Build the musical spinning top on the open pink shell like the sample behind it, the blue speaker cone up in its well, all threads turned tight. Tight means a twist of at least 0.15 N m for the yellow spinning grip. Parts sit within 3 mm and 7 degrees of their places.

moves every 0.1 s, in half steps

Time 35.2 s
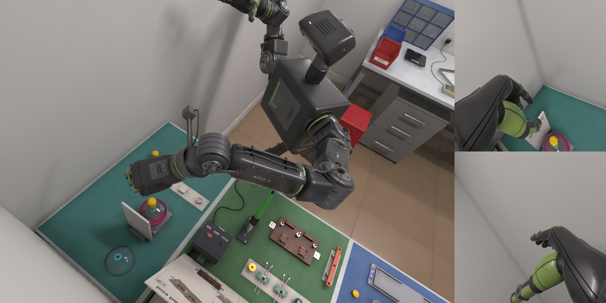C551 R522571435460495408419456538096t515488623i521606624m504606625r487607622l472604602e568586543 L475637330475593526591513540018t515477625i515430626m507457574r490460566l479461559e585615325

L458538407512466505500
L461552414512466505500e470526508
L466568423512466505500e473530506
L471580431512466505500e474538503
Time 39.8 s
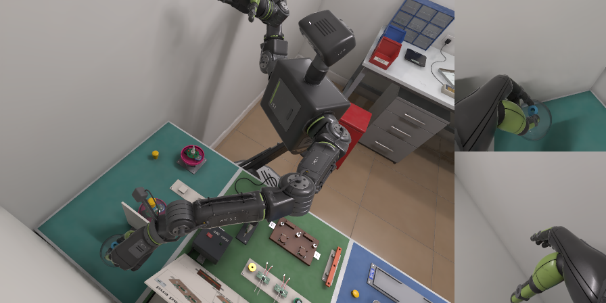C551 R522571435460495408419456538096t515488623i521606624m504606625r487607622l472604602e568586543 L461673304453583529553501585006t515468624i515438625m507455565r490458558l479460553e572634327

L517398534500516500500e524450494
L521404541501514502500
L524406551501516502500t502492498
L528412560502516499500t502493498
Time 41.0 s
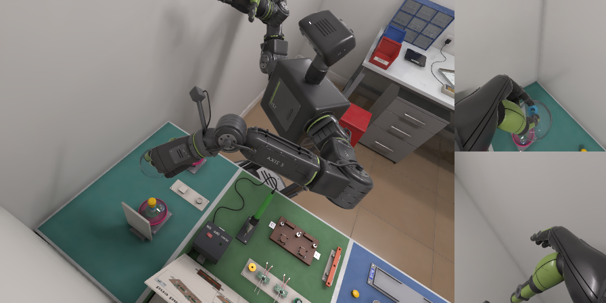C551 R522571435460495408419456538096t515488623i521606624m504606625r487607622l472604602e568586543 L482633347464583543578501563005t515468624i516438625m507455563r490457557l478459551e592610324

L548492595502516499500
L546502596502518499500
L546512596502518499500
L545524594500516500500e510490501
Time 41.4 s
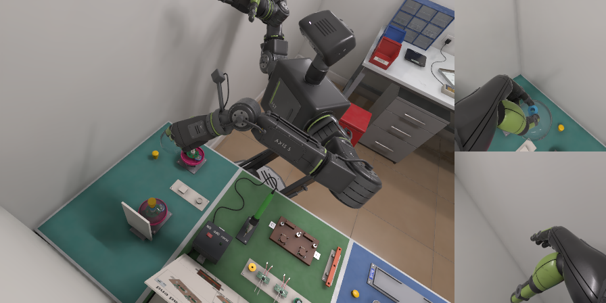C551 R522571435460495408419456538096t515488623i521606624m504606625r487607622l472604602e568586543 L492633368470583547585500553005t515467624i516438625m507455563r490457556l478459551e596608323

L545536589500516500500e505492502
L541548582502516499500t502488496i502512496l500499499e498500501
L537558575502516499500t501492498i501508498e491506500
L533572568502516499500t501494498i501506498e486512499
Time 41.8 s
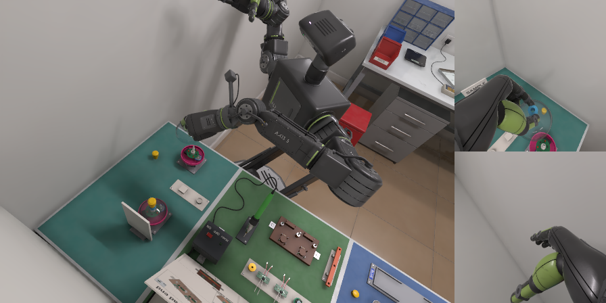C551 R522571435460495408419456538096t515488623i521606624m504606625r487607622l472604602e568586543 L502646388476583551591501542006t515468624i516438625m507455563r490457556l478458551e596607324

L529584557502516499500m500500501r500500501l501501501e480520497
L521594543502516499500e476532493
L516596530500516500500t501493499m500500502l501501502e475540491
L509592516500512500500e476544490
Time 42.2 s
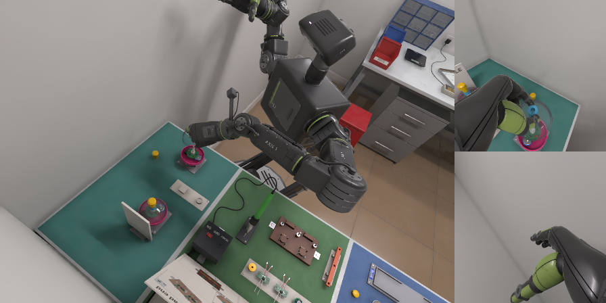C551 R522571435460495408419456538096t515488623i521606624m504606625r487607622l472604602e568586543 L506666397482582554595500531006t515468624i516438625m507456564r490457557l478459552e591614323

L506582506502508499500e481544490
L503568501e484538493
L502552499500502500500
L502530499
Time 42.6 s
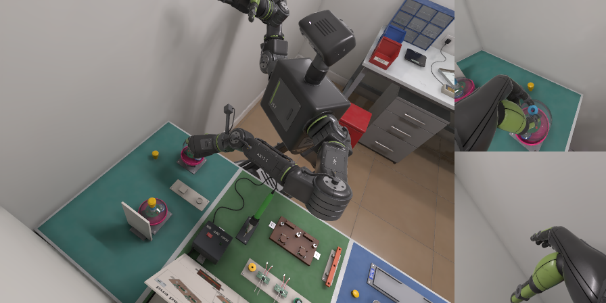C551 R522571435460495408419456538096t515488623i521606624m504606625r487607622l472604602e568586543 L506680397484582555596500528006t515468625i516438625m507456565r490457557l478459552e587622321

L500508500
hold
hold
L500504500496500500500
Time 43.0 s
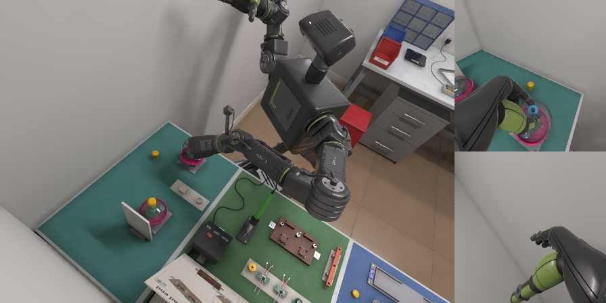C551 R522571435460495408419456538096t515488623i521606624m504606625r487607622l472604602e568586543 L506680397484582555596500529006t515468625i516438625m507456565r490457557l478459552e587623321

L499512498491500500500
L501516497
L502514499
L502516499
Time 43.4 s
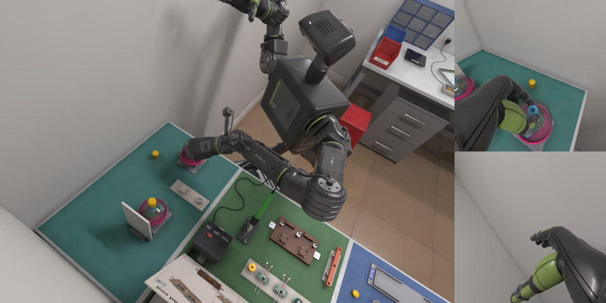C551 R522571435460495408419456538096t515488623i521606624m504606625r487607622l472604602e568586543 L506684397484584552596501528006t515468625i516438625m507456565r490457557l478459552e585624321

L500518500
L500514500
L500508500
L502508499
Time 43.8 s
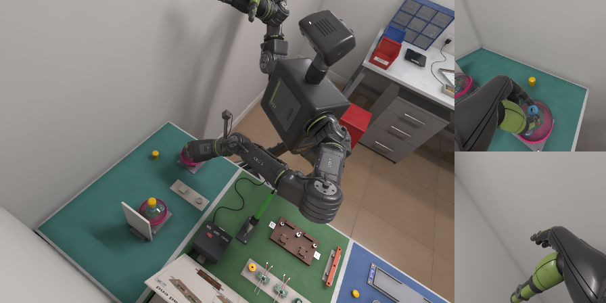C551 R522571435460495408419456538096t515488623i521606624m504606625r487607622l472604602e568586543 L506687397484584552596501528006t515468625i516438625m507456565r490457557l478459552e584627321

L502510499
L502512499t501492498r500501500
L502514499t501491497i501509498m500500499
L500510500t501489497i501510498r500500499l500499499
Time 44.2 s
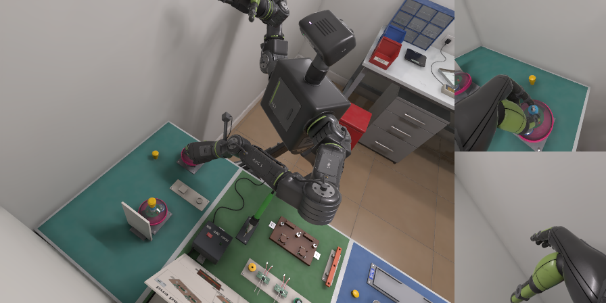C551 R522571435460495408419456538096t515488623i521606624m504606625r487607622l472604602e568586543 L506689397483584552596501528006t516468624i516438625m507456565r490458558l478459552e584629321

Lt500494498i500507498
Lt500492498i500508498
Lt501490497i501509497
Lt501492498i501507498
Lt500497499i500502499
L500500500t500501500i500499500
Lt500503500i500497500
Lt500505500i500495500
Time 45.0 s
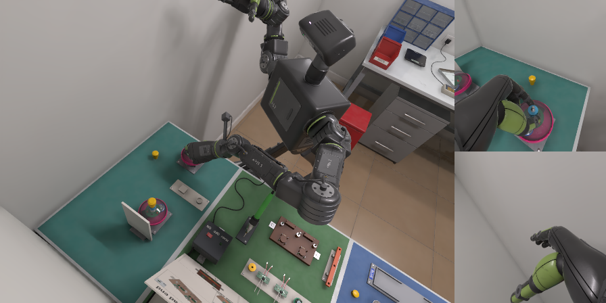C551 R522571435460495408419456538096t515488623i521606624m504606625r487607622l472604602e568586543 L506689397483584552596501528009t516470625i516436625m507456564r490457557l478458551e584629321

Lt500509500i500491500m500499503r500501502l500502503
Lt499506500i499491500m500500504r500502506l500501503
Li500497500m499500506l501502505
Lm499500506l500500503
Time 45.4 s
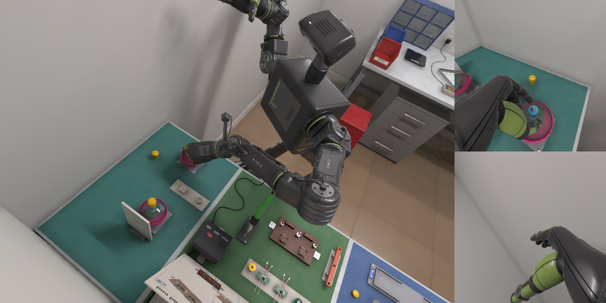C551 R522571435460495408419456538096t515488623i521606624m504606625r487607622l472604602e568586543 L506689397484584552596501529020t515477625i515428625m507455568r490459562l478460555e584629321

Li500502500m500501505r500500502l500500503
L502494499m500500502r500500502l500500502
L502480499m500500502r500500502e505480502
L500464500m500500502r500500502
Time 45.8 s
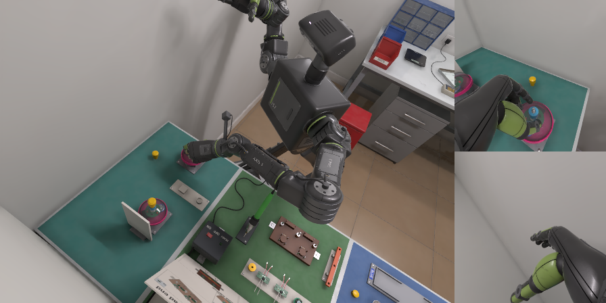C551 R522571435460495408419456538096t515488623i521606624m504606625r487607622l472604602e568586543 L506687396483584552596501529019t515477625i515429625m506456573r490459565l478460558e584627321

L501450502l501500501
L501446502
L500464500
L500486500l500501501
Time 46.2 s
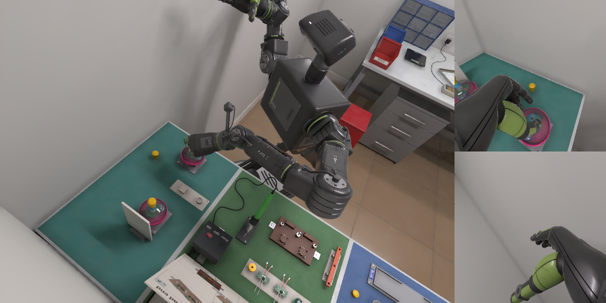C551 R522571435460495408419456538096t515488623i521606624m504606625r487607622l472604602e568586543 L506678397484584552596501529019t515477625i515429625m506456574r490459566l479460559e587621322

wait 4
Lt500501500i500499501
Lt500508501i501490502m499499509
Lt500520501i502481501m498491531
Lt500527500i505474500m497457548
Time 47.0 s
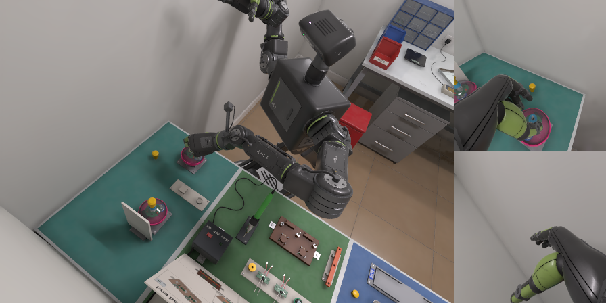C551 R522571435460495408419456538096t515488623i521606624m504606625r487607622l472604602e568586543 L506678397484584552596501529027t515482625i516423627m506456580r490459566l479461560e587621322

Lt500526497i507476497m498443539
Lt500517497i506485497m502455518
Lm503476501
Lm502489499
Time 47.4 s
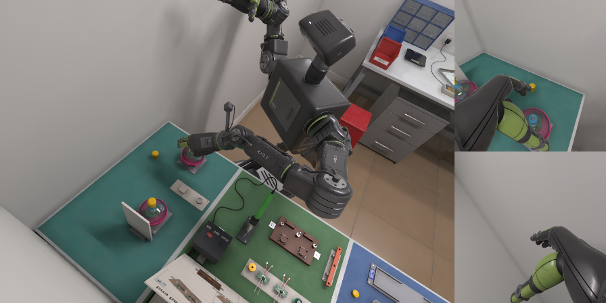C551 R522571435460495408419456538096t515488623i521606624m504606625r487607622l472604602e568586543 L506678397484584552596501528096t515512623i523398626m506401626r490459566l479461560e587621322

Li501496499
hold
L497498499t500491501i500508500m500512500
L489500501496500497500t500488502i500513501
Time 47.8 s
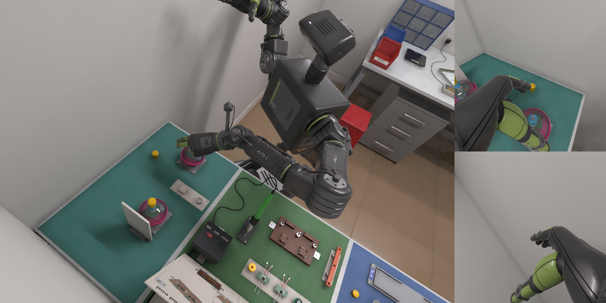C551 R522571435460495408419456538096t515488623i521606624m504606625r487607622l472604602e568586543 L505678397484584552596501529096t515510623i524397625m506397625r490459566l479461560e586621322

L479500503492500498500t500485501i500513500m500512500
L468500504489500497500t500488500i500511500m500512500e470478528
L461502503486500496500t500490500i500511500m500512500
L455502505484498495500t500489500i500512500m500512500
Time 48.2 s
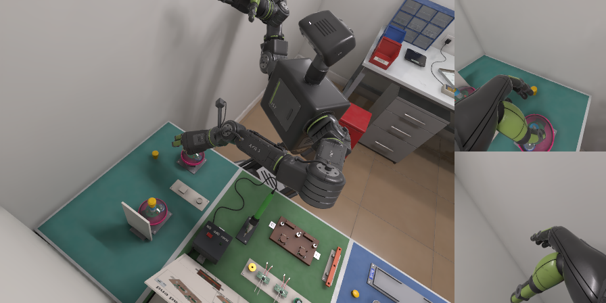C551 R522571435460495408419456538096t515488623i521606624m504606625r487607622l472604602e568587543 L499679397486588545596500528064t515493624i523415626m506414625r490459566l479461560e580617327

L450502505482498496500t500488500i500511500m500512500
L448504506482500496500t500490500i500505500m500510500
L447508504481500495500t500492500i500505500m500505500
L449510503481500495500t500497500m500502500e456488552
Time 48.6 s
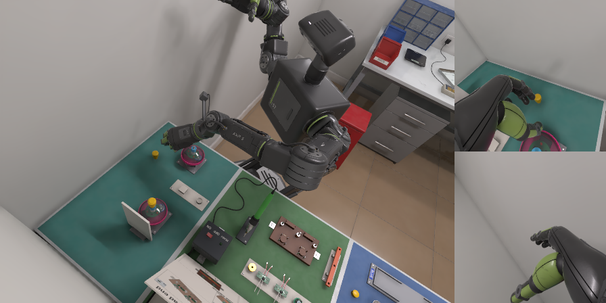C551 R522571435460495408419456538096t515488623i521606624m504606625r487607622l472604602e568587543 L489680397489593534596500529042t515482625i523424626m506426625r490459566l479461560e570614336

L449512503481500495500t500501500i500501500
L450512505480498497500t501496499i500503499m500504499l500500499
L455518505482498496500t500498500i500501500m500501500l501500500
L457524505482500496500t501492499i500504500m500502500r500500499l500500499
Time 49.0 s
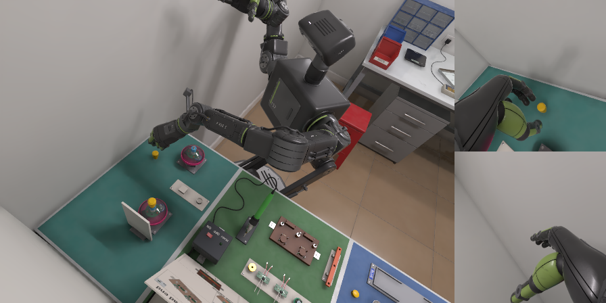C551 R522571435460495408419456538096t515488623i521606624m504606625r487607622l472604602e568586543 L478683398494598520596500529035t515479624i523428625m506429625r490459566l478461559e561615347

L463532502481500495500t500501500i500499500m500498500r500500501l501500500e461530542
L469536501482500496500i500499500m500499500e465536535
L479538503483500498500r500500501l500500501e473534529
L488536502485500497500e475534525
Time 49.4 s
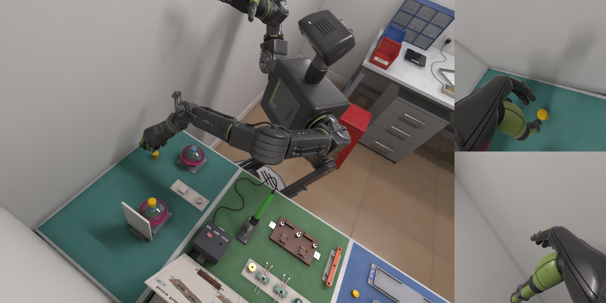C551 R522571435460495408419456538096t515488623i521606624m504606625r487607622l472604602e568586543 L470692398498600506596500529035t515478624i523428625m506428625r490460566l479461559e553621355

L496532500487500498500e483534514
L500524500493500499500
L502516499
L502506499
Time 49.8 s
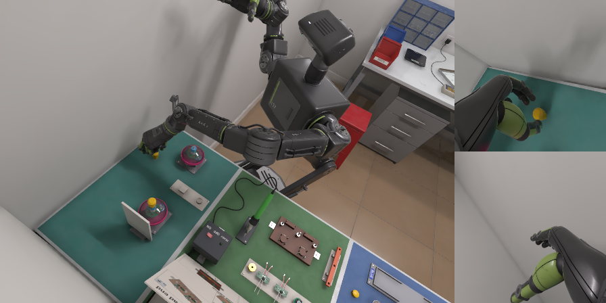C551 R522571435460495408418456538096t515488623i521606624m504606625r487607622l472604602e568586543 L469697398500600500596500529036t515479624i523428625m506428625r490460566l478461560e550627357

hold
hold
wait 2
L503498496
L504496495
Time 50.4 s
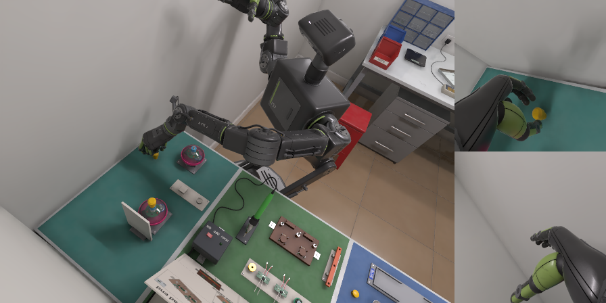C551 R522571435460495408419456538096t515488623i521606624m504606625r487607622l472604602e568586543 L469698398500600500596500529036t515479624i523428625m506428625r490460566l478461560e550627357

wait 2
L502498499
hold
L502504499
L503514501496502500500
